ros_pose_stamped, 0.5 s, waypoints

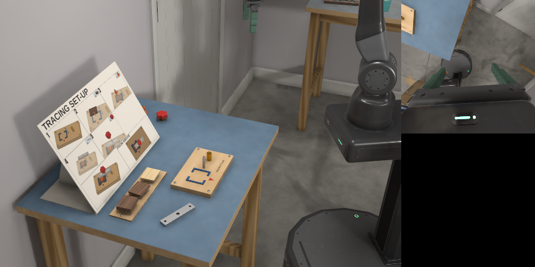R 436 -245 335, 0 0 -100, 0 -100 0, 110. Base. Camera 825 1469 1030, -11 -83 -55, -99 13 0
pose: {position: {x: 0.4356, y: -0.2448, z: 0.3353}, orientation: {x: -1.000, y: 0.000, z: 0.001, w: 0.001}}
gripper: {position: 0.1100}
base: {forward: 0.0000, left: 0.0000, turn_left: 0.000}

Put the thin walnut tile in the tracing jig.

pose: {position: {x: 0.4355, y: -0.2444, z: 0.3355}, orientation: {x: -1.000, y: 0.000, z: 0.001, w: 0.000}}
base: {forward: 0.0122, left: -0.1278, turn_left: 0.215}
